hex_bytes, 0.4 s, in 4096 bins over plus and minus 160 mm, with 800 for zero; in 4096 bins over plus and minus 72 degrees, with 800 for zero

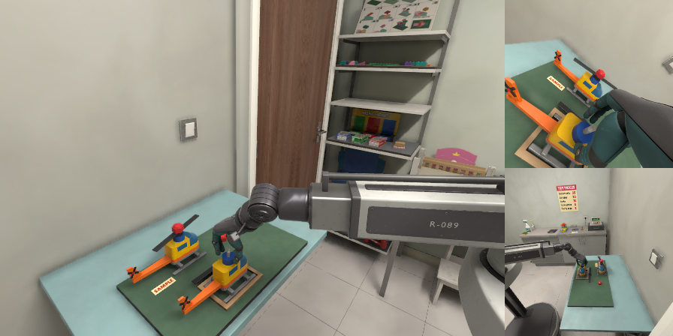R -60 490 580, 1 100 3, -77 -1 64, 45, tips 15 15 122, 24 75 123, 6 75 123, -7 29 67, -17 31 58. Base. Camera 613, 1 37 93, 100 -2 0

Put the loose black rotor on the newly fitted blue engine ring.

6357A96F680380C80078D80181D80180080C8018008008007F88138427F9809856800800800
